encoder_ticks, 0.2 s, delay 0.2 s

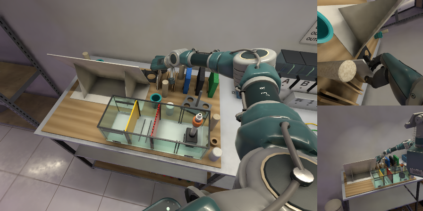R joints 71 50 -98 60 104 -18 -61, 702 -357 96, 38 -32 -87, 64 77 0, 18, tips 15 30 124, 24 63 125, 7 63 125, -10 40 66, -21 40 59. Torso joints 773. Base. Head -28 54. Camera 119 -39 704, 51 -27 -82, -47 -88 0
2856,2617,930,2729,3234,1840,1357,18,15,30,124,24,63,125,7,63,125,-10,40,66,-21,40,59,773,0,0,2048,1728,2667

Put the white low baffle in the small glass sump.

2855,2617,931,2729,3235,1841,1356,10,15,35,124,24,58,125,7,58,125,-10,40,66,-21,40,59,773,0,0,2048,1728,2667
